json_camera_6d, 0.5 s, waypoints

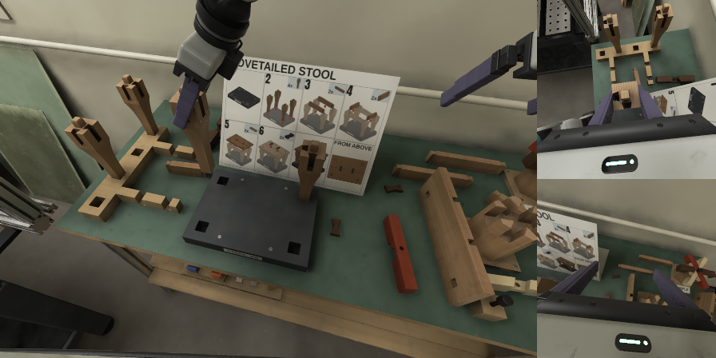R 376 -130 410, 9 6 99, 99 13 -10, 128. L -154 -128 465, -49 45 75, 24 -76 61, 48. Base. Head 2 52. Camera 554, 0 -62 -79
{"right": {"position": [0.376, -0.130, 0.410], "rotation": [0.135, -0.990, 0.048, 0.986, 0.130, -0.102], "gripper": 0.128}, "left": {"position": [-0.154, -0.128, 0.465], "rotation": [-0.840, -0.474, -0.265, 0.235, -0.758, 0.609], "gripper": 0.048}, "base": [0.000, 0.000, 0.000], "head": [0.033, 0.905]}

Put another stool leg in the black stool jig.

{"right": {"position": [0.375, -0.130, 0.409], "rotation": [0.135, -0.990, 0.047, 0.986, 0.130, -0.100], "gripper": 0.128}, "left": {"position": [-0.131, -0.120, 0.503], "rotation": [-0.840, -0.474, -0.266, 0.242, -0.764, 0.599], "gripper": 0.037}, "base": [0.000, 0.000, 0.000], "head": [0.034, 0.905]}
